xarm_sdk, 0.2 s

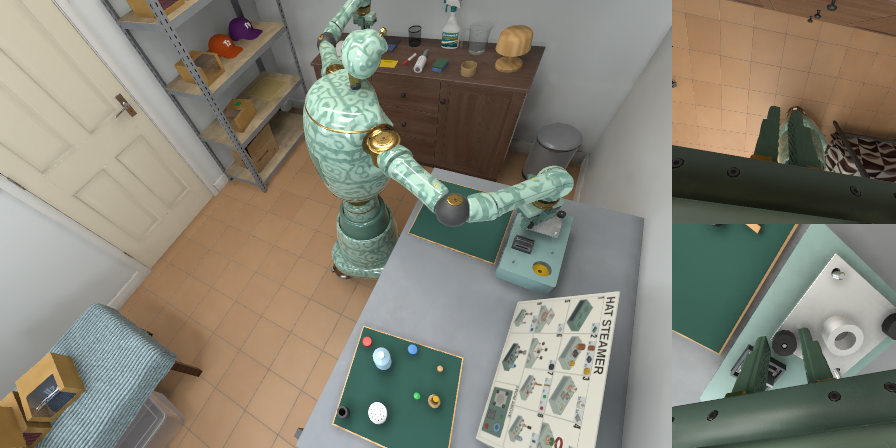R 411 -583 108, -1 0 -100, 100 -3 -1, 32. L 364 659 233, -1 0 -100, 62 -78 -1, 11. Base. Camera -218 -971 1072, 4 58 -81, 92 -33 -19
right.set_servo_cartesian([411.1, -583.0, 107.8, -179.7, -0.2, 88.1])
right.set_gripper_position(246)
left.set_servo_cartesian([364.0, 659.3, 233.3, -179.5, 0.3, 38.4])
left.set_gripper_position(83)
base.move(0.0, 0.0, 0.0)

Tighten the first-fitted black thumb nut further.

right.set_servo_cartesian([410.5, -583.2, 108.3, -179.7, -0.3, 88.0])
right.set_gripper_position(130)
left.set_servo_cartesian([364.1, 659.4, 233.2, -179.5, 0.3, 38.4])
base.move(-0.1, 0.0, 0.0)
